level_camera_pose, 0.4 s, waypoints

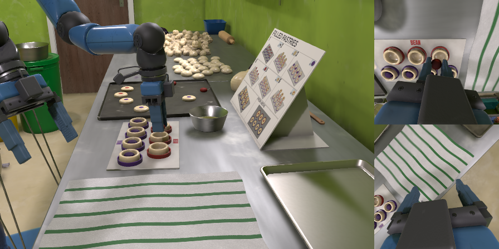R -253 285 635, 48 82 -30, -53 0 -85, 94. L -76 374 945, 7 100 -1, -17 0 -99, 27. Base. Camera 456, -1 37 93, 100 1 0
R437571409548582470447500415094 L481593486507600499483500401027 B500500500

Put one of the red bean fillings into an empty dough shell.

L480595483507600499482500402026
